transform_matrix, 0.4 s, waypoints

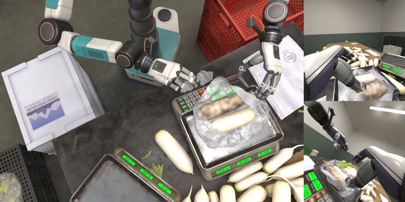R 391 336 256, 6 75 -66, 18 65 74, 59, tips 15 11 122, 24 84 123, 6 85 123, -9 32 78, -18 32 70. L 354 525 291, 64 -31 -70, -68 -65 -34, 90, tips 15 5 122, 21 -99 121, 4 -100 123, -12 -100 120, -28 -98 100. Camera 703 364 1070, -25 -14 -96, -32 95 -6
right matrix: -0.982 0.177 0.063 0.391 0.164 0.645 0.746 0.336 0.092 0.743 -0.663 0.256; gripper: 0.059; thumb: 0.015 0.011 0.122; index: 0.024 0.084 0.123; middle: 0.006 0.085 0.123; ring: -0.009 0.032 0.078; little: -0.018 0.032 0.070
left matrix: 0.349 -0.683 0.642 0.354 -0.694 -0.648 -0.313 0.525 0.630 -0.336 -0.700 0.291; gripper: 0.090; thumb: 0.015 0.005 0.122; index: 0.021 -0.099 0.121; middle: 0.004 -0.100 0.123; ring: -0.012 -0.100 0.120; little: -0.028 -0.098 0.100

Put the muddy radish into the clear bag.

right matrix: -0.982 0.177 0.060 0.390 0.162 0.646 0.746 0.335 0.093 0.743 -0.663 0.259; thumb: 0.015 0.010 0.122; index: 0.024 0.085 0.123; ring: -0.009 0.031 0.077; little: -0.018 0.032 0.071
left matrix: 0.349 -0.682 0.643 0.353 -0.693 -0.649 -0.313 0.526 0.631 -0.336 -0.699 0.293; little: -0.028 -0.099 0.100
